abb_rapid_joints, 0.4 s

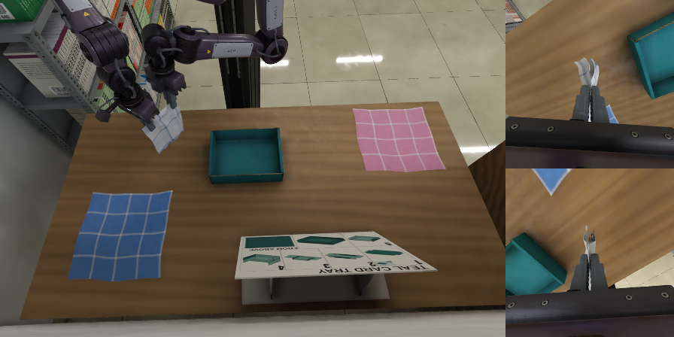R joints 93 -2 -112 74 -70 10 -12, 474 50 204, -4 0 -100, -3 -100 0, 3. L joints -5 5 -32 122 -8 -108 38, 370 54 203, 14 0 -99, 3 100 0, 3. Torso joints 878. Base. Camera 748 585 871, -40 -25 -88, -50 87 -2
T_ROB_R: MoveAbsJ [92.6,-1.6,-111.9,73.6,-70.1,10.4,-12.0], vmax, fine, tool0;
T_ROB_R: g_MoveTo 3.2;
T_ROB_L: MoveAbsJ [-5.1,5.4,-31.5,122.0,-7.7,-108.0,37.7], vmax, fine, tool0;
T_ROB_L: g_MoveTo 2.8;
Set_torso [877.8];
Set_base [0.0,0.0,0.0];

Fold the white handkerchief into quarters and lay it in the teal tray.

T_ROB_R: MoveAbsJ [93.4,-4.7,-112.2,70.8,-70.2,12.3,-10.6], vmax, fine, tool0;
T_ROB_R: g_MoveTo 5.3;
T_ROB_L: MoveAbsJ [-6.8,4.8,-27.9,124.2,-8.0,-109.0,33.0], vmax, fine, tool0;
T_ROB_L: g_MoveTo 0.3;
Set_torso [876.9];
